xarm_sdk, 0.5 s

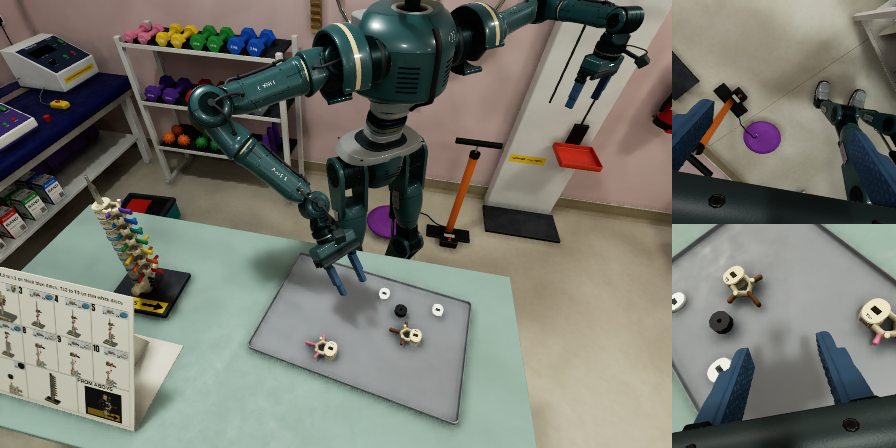R 387 -358 119, 67 13 -73, 20 -98 0, 52. L 294 469 366, 1 0 -100, 0 -100 0, 110. Base. Camera 820 -665 840, -61 36 -70, 49 87 2
right.set_servo_cartesian([386.9, -357.9, 119.0, 179.9, -43.4, 11.4])
right.set_gripper_position(406)
left.set_servo_cartesian([293.6, 469.1, 366.0, 179.9, -0.5, 0.3])
left.set_gripper_position(850)
base.move(0.0, 0.0, 0.0)

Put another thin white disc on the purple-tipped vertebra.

right.set_servo_cartesian([391.9, -264.4, 84.4, 180.0, -44.8, 37.6])
left.set_servo_cartesian([293.6, 469.2, 365.9, 179.9, -0.5, 0.3])
base.move(-0.2, 0.1, 0.0)
